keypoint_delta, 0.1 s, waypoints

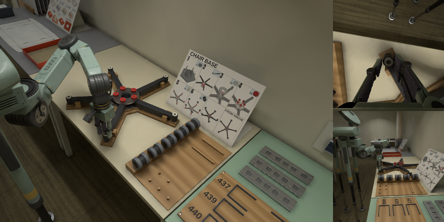R -214 752 717, -2 100 2, -80 -2 60, 33. Base. Camera 828, 4 66 75, 100 -6 0

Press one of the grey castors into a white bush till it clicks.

R502492498522500484477499517 B500500500
